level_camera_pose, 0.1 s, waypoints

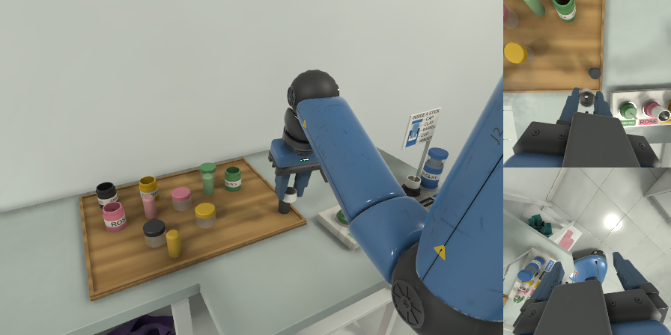R 664 270 692, 0 100 0, 97 0 -24, 94. L 80 376 551, -8 97 24, 96 0 29, 30. Base. Camera 475, 0 51 86, 100 -1 0
R666568423500600500597500476094 L520594388492597524596500529030 B500500500

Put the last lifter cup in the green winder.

R666567423500600500597500477094 L532591388493597524596500528027 B500499500
